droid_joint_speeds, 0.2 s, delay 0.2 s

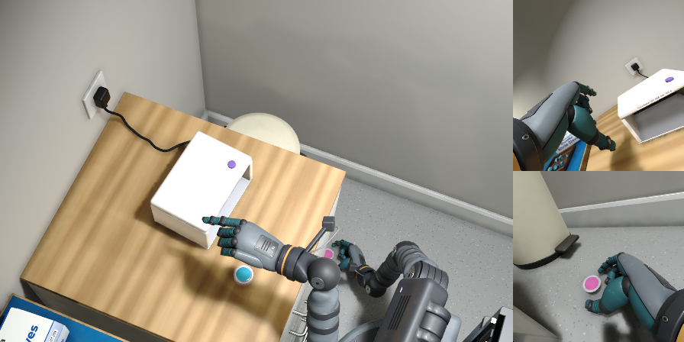R joints 14 37 -96 48 145 59 45, 318 -392 19, 74 7 -67, 9 -100 -1, 43, tips 15 8 125, 15 87 125, 6 44 75, -10 41 66, -22 39 60. L joints 145 -3 -57 32 52 -84 28, 490 16 985, 68 -3 -73, -73 5 -68, 71, tips 15 12 123, 15 -105 124, 6 -44 74, -10 -40 66, -21 -39 60. Torso joints 173. Camera 228 535 2461, 16 -41 -90, -93 -38 1

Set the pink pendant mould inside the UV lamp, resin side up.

[0.00, -0.04, 0.08, -0.09, -0.05, -0.07, -0.02, 0.56, 0.000, 0.000, 0.000, 0.000, 0.000, 0.000, 0.000, 0.000, 0.000, 0.000, 0.000, 0.000, 0.000, 0.000, 0.000, 0.00, 0.00, 0.00, 0.00, 0.00, 0.00, 0.00, 0.25, 0.000, 0.000, 0.000, 0.000, 0.000, 0.000, 0.000, 0.000, 0.000, 0.000, 0.000, 0.000, 0.000, 0.000, 0.000, 0.000]
